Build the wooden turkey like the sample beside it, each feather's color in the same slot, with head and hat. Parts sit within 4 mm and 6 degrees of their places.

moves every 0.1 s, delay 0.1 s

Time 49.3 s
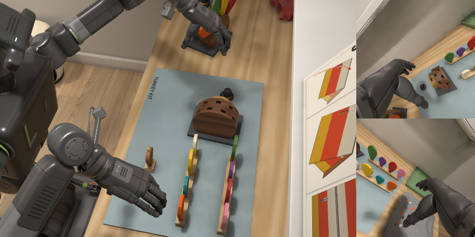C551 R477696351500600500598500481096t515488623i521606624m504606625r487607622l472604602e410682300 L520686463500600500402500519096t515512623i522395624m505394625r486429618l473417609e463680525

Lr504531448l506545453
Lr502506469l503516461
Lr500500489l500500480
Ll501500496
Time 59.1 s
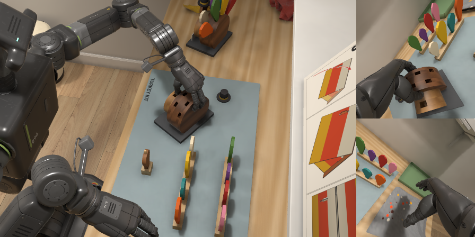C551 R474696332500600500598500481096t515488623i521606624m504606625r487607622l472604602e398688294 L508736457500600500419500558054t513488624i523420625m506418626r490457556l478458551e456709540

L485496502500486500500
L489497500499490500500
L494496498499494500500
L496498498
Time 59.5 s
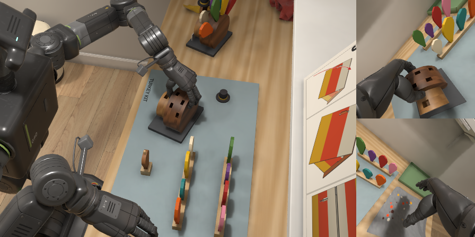C551 R473696333500600500598500481096t515488623i521606624m504606625r487607622l472604602e398688294 L505737458500600500411500546054t518488625i523420625m506419626r490457556l478458551e455709541

L497498498t508461489
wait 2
Lt504479497i499511499m500511498
Lt500499500i500500501m500501500
Lt500501500i500499500m500499500
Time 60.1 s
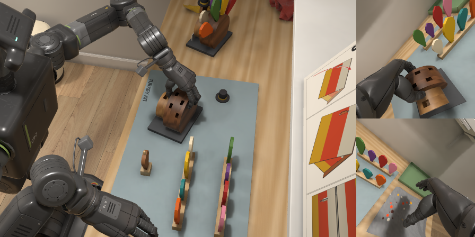C551 R473696332500600500598500481096t515488623i521606624m504606625r487607622l472604602e398688294 L504737458500600500411500546056t518489625i523419626m506419626r490457556l478458551e455709541

L498498499500499499500t501501500i500499500m500499500
Lt501501500i500498500m500498500
Lt501502500i500498500m500498500
Lt499508499i500492499m500492499r500502504l501501503
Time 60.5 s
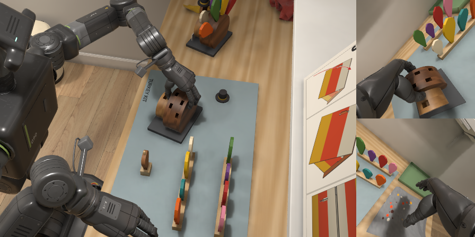C551 R473696332500600500598500481096t515488623i521606624m504606625r487607622l472604602e398688294 L504737458500600500411500545060t518491625i523417626m506416626r490457556l478458551e455709540

Lt498511499i500487499m500488499r500501504l500501503
Li501490500m501491500r500502507l501502506
Lt498503500i501496500m501496500r500500504l500501503
Li501501500r500499503
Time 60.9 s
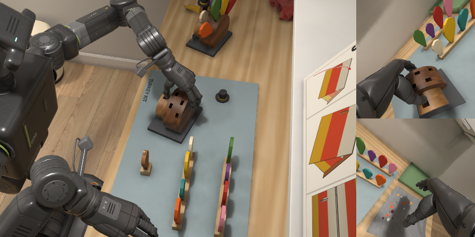C551 R473696332500600500598500481096t515488623i521606624m504606625r487607622l472604602e398688294 L504737457500600500411500545082t516502624i523404625m506405625r490459562l478460556e455709540

Lr500500502l500500502
Lr500500502
hold
Lr500501501l501500502
Lr500501501
L499498500
Lr500501501
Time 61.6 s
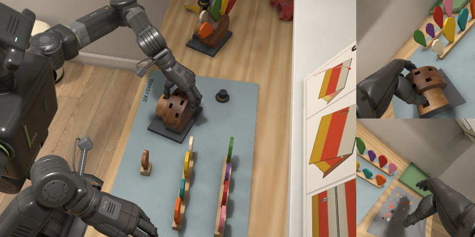C551 R473696332500600500598500481096t515488623i521606624m504606625r487607622l472604602e398688294 L504737458500600500411500545081t515501624i524406625m506405625r490459565l479461559e455709540

L500497500
L500496501
L499492501
L499488500e501494500
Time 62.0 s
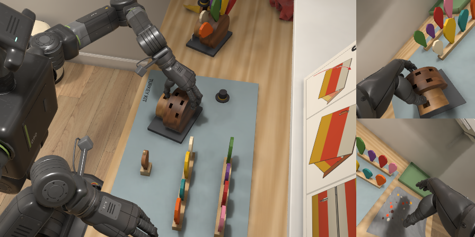C551 R473696332500600500598500481096t515488623i521606624m504606625r487607622l472604602e398688294 L504735458500600500411500545081t515501624i524406625m506405625r490460566l479461560e455708540

L496487496e504492496
L492488489500499500500
L486492478500497500500
L479496464500495500500
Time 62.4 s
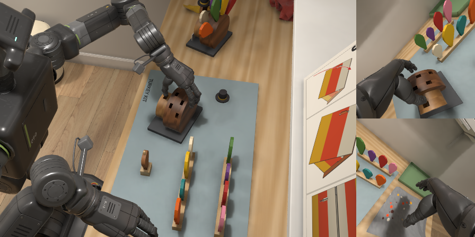C551 R473696332500600500598500481096t515488623i521606624m504606625r487607622l472604602e398688294 L502731455500600500410500544081t515501624i524406625m506405625r490460566l479461560e457706539

L473502455500492500500
L471506451500491500500
L470508450500491500500e532494446
L469510449500491500500
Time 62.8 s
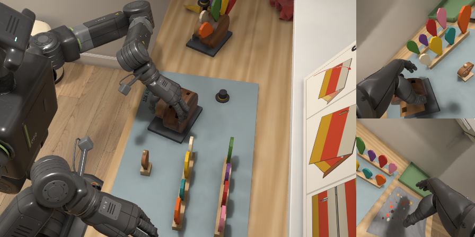C551 R473696332500600500598500481096t515488623i521606624m504606625r487607622l472604602e398688294 L490733434500600500406500533081t515501624i524406625m507405625r490460566l479461560e471705519

L470512451500490500500e525489438
L471515452500491500500e519480438
L476516460500492500500e512479448
L482517471500495500500e506486461
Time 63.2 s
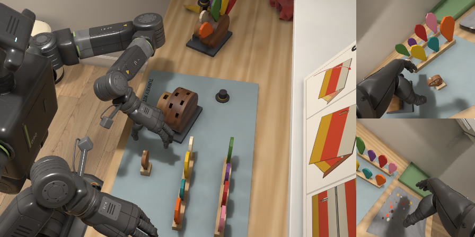C551 R473696332500600500598500481096t515488623i521606624m504606625r487607622l472604602e398688294 L480738416500600501403500522081t515501624i524406625m507405625r490460566l479461560e479700500

L489516484e502493477
L495515494e501496491
L498511500e500498498
L499505502
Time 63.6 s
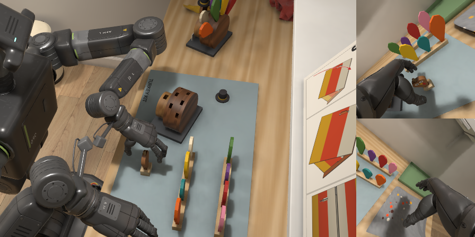C551 R473696332500600500598500481096t515488623i521606624m504606625r487607622l472604602e398688294 L477745410500600501402500519081t515501624i524406625m507405625r490460566l479461560e480696489

hold
L499499501
hold
hold
hold
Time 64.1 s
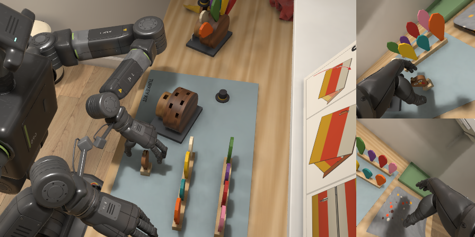C551 R473696332500600500598500481096t515488623i521606624m504606625r487607622l472604602e398688294 L476746410500600501402500519081t515501624i524406625m507405625r490460566l479461560e480696489

Lt502483501i497514501m497514500
Lt503469501i498515501m497512501
Li500511501m497509502
Lt502480499i500509501m499508502
Li500509501m500509501
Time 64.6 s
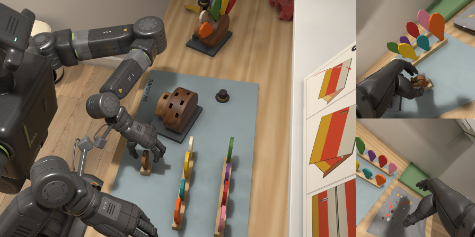C551 R473696332500600500598500481096t515488623i521606624m504606625r487607622l472604602e398688294 L476746410500600501402500519039t518473625i523420627m503417627r490460566l479461560e480696489

Li499510500m500511500
Li499512499m501511499
Lt500499500i499512498m501511498
Li499510498m501511498
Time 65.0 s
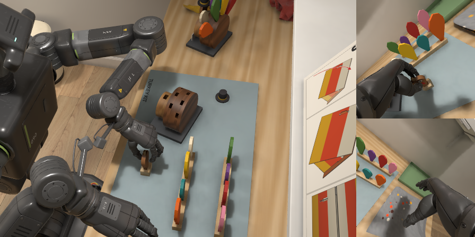C551 R473696332500600500598500481096t515488623i521606624m504606625r487607622l472604602e398688294 L476746410500600501402500519020t519466624i522432627m503430627r490460566l479461560e480696489

Lm500508499
hold
Lt499499500i500503500
Lt498498500i501504500
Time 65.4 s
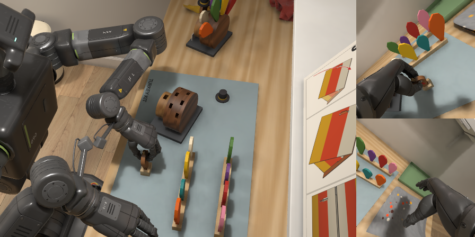C551 R473696332500600500598500481096t515488623i521606624m504606625r487607622l472604602e398688294 L477746410500600501402500519011t519466625i521441625m504441626r490460566l479461560e480696489

L499496501t498496500i501504500
L499491501t498495499
L500484501t497494498i500503499
L499477501t497493497i499501499m500502499
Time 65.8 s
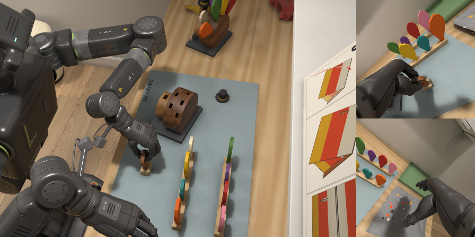C551 R473696332500600500598500481096t515488623i521606624m504606625r487607622l472604602e398688294 L477744410500600501402500519009t517466625i522442626m504441626r490460566l479461560e480694489

L500471505t497493496i498498499
L502465513500502500500i497497499m501504498
L506462524500504500500
L508463535499506500500t498502502i501504500m500502500e487485543
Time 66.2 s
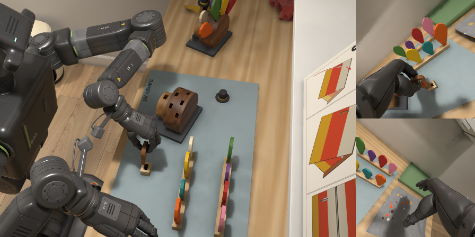C551 R473696332500600500598500481096t515488623i521606624m504606625r487607622l472604602e398688294 L477734412500600501402500520009t515463623i520439626m504440626r490460566l479461560e479690492

L510466543499507500500t497504503i503508500m499503499
L511469547500507500500t497504503m499504499
L512473548500508500500t499500501i502508498m500504498
L513476550500508500500t500495499i500504498
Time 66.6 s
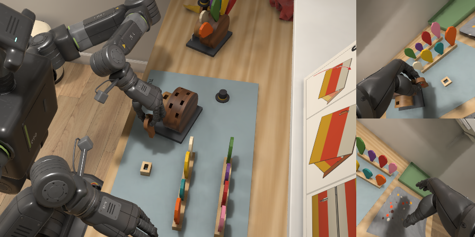C551 R473696332500600500598500481096t515488623i521606624m504606625r487607622l472604602e398688294 L481720428501600500404501529011t513469626i522444626m503442625r490460566l479461560e473686512

L513479551500508500500t502490497i499498500m501501499
L513482552500507501500t502489495i498493500m501499499
L513488551500507501500t502491495i497493500m501499500e465511544
L512495550500507500500t502491494i497494500m501499500
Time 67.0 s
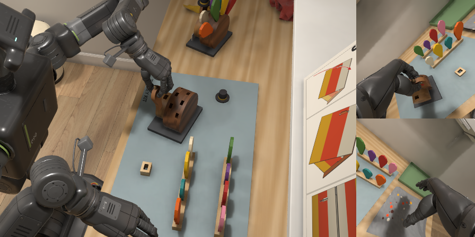C551 R473696332500600500598500481096t515488623i521606624m504606625r487607622l472604602e398688294 L487712448500600500408500539009t514465625i522441626m504442625r490460566l479461560e461690532

L510504540500505500500i497498499m500501500
L506512527500503500500t501495499i500504500m499504500
L503516514
L500515505
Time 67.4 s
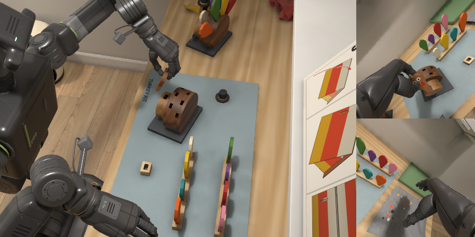C551 R473696332500600500598500481096t515488623i521606624m504606625r487607622l472604602e398688294 L491713464500600499411500546009t516461621i519436626m504439626r490460566l479461560e449695545

L499510500
L499504499
hold
hold
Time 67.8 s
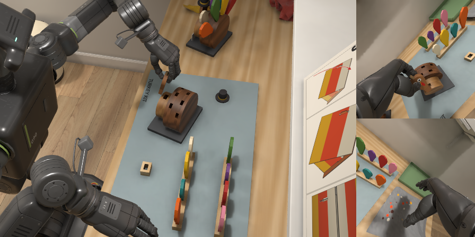C551 R473696332500600500598500481096t515488623i521606624m504606625r487607622l472604602e398688294 L491717465500600499411500546008t516462623i520437626m504441626r490460566l479461560e447698547

hold
hold
L498500501498504495500
L497500501496508491500
L496501502494509490500
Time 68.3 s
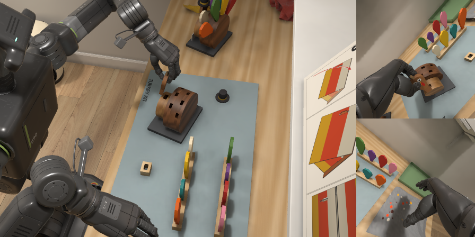C551 R474696332500600500598500481096t515488623i521606624m504606625r487607622l472604602e398688294 L491718465506600497414506550008t516462623i520437626m504441626r490460566l479461560e444699549

L496501502494509490500
L497502502495508491500
L497502502495507492500
L498501501496506494500
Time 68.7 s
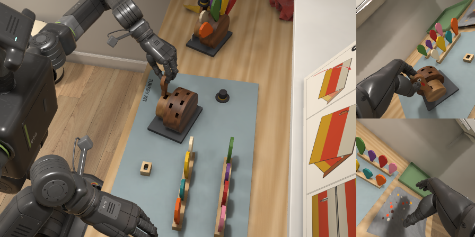C551 R473696332500600500598500481096t515488623i521606624m504606625r487607622l472604602e398688294 L491719466516598489421519558008t516462623i520437626m504441626r490460566l479461560e437701554

L498502501497505495500
L499504501
L499508501499501499500
L499512500
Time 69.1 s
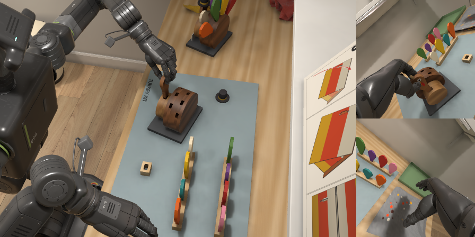C551 R473696332500600500598500481096t515488623i521606624m504606625r487607622l472604602e398688294 L491721466521597485426526562008t516462623i520437626m504441626r490460566l479461560e430703557

L499515500
L499515500
L499512500
L499507500
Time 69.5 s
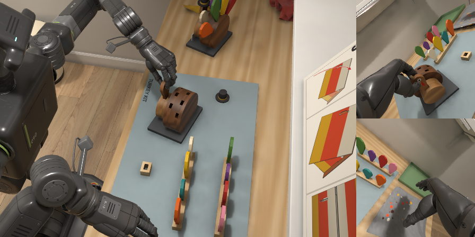C551 R473696332500600500598500481096t515488623i521606624m504606625r487607622l472604602e398688294 L491726466521597484426526562008t516462623i520437626m504441626r490460566l479461560e429704557

hold
Lt499503502m500501498
Lt498506503m501502497
Lt498507504m501503497
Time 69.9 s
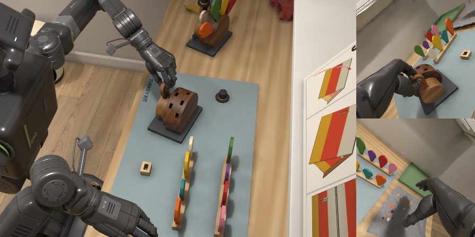C551 R473696332500600500598500481096t515488623i521606624m504606625r487607622l472604602e398688294 L491727466521597484426526562011t515466625i520438626m504441625r490460566l479461560e428704557

Lt498503502m501504497
Lt500498500m500504499
Lt500498499i500501500m500501500
L499498501t501500499i500499500m500499500
Lt500502500m500498500
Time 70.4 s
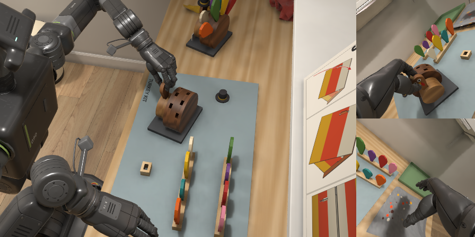C551 R473696332500600500598500481096t515488623i521606624m504606625r487607622l472604602e398688294 L491728466521597484426526562012t514467626i520439626m504442624r490460566l479461560e428704557

Lt500503500i500498500m500498500
Lt500504500i499497500m500498500
Lt500504500i499497500m500497500
Lt501508499i501493499m500491500
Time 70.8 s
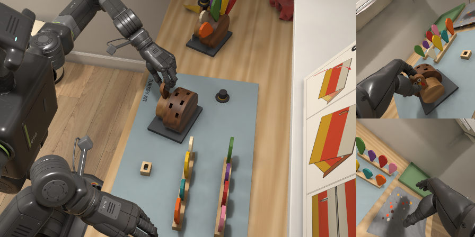C551 R473696332500600500598500481096t515488623i521606624m504606625r487607622l472604602e398688294 L491727466521597484426526562017t514470626i519436626m504439624r490460566l479461560e428704557

Lt501511499i503489500m501486501
Lt501513499i503485500m501482501
Lt500511500i503488500m501486501
Lt500507499i502494499m501493500
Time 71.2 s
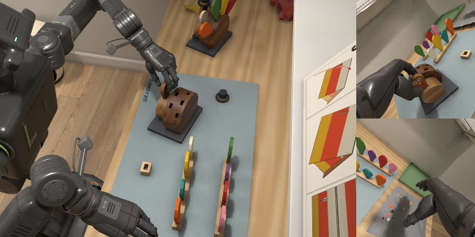C551 R473696332500600500598500481096t515488623i521606624m504606625r487607622l472604602e398688294 L491727466521597484426526562042t515481625i521424626m505425625r490460566l479461560e428704557

Lm501499500
Lt500501500
hold
hold
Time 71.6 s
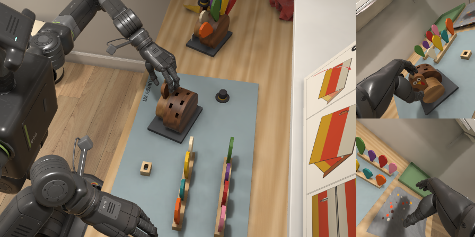C551 R473696332500600500598500481096t515488623i521606624m504606625r487607622l472604602e398688294 L491727466521597484426526562055t515488624i523418625m506418626r490460566l479461560e428704557

hold
L499498500
L499496500
L499492500
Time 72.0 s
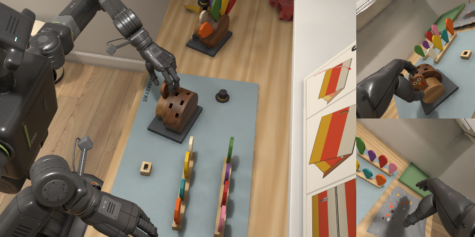C551 R473696332500600500598500481096t515488623i521606624m504606625r487607622l472604602e398688294 L491727466521597484426526562055t515488625i523418625m506418626r490460566l479461560e428704557

L499487500
L501486503
L505490508
L513498518501500501500
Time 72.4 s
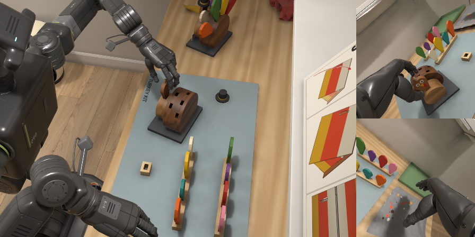C551 R473696332500600500598500481096t515488623i521606624m504606625r487607622l472604602e398688294 L491723467521597484426526562055t515488625i523418625m506418626r490460566l479461560e429703557

L523509528502500503500
L533517531504500505500
L543521527504501506500
L550522521505501506500e527502489
